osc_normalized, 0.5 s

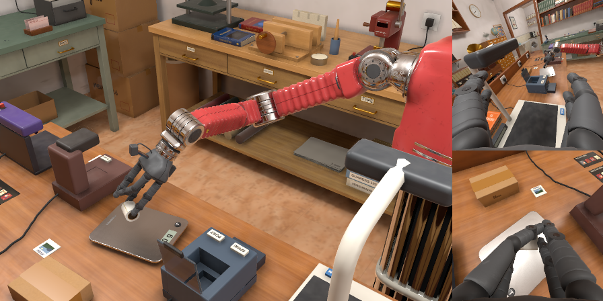R 571 -636 115, 63 -29 -72, -42 -91 0, 0, tips 18 22 141, 18 33 158, -18 24 158, -18 -25 158. L 418 66 395, 40 -91 -12, -88 -35 -31, 126, tips 18 74 147, 18 -74 147, -18 -74 147, -18 74 147. Camera 1110 111 835, -66 -52 -54, -62 78 -1

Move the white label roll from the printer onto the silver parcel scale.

[-0.007, -0.033, -0.147, -0.013, -0.008, -0.022, 1.00, 0.000, -0.013, 0.002, 0.000, 0.016, 0.000, 0.000, 0.000, 0.000, 0.000, -0.006, 0.000, 0.000, 0.000, 0.000, 0.000, 0.000, 0.000, -1.00, 0.000, 0.000, 0.000, 0.000, 0.000, 0.000, 0.000, 0.000, 0.000, 0.000, 0.000, 0.000]
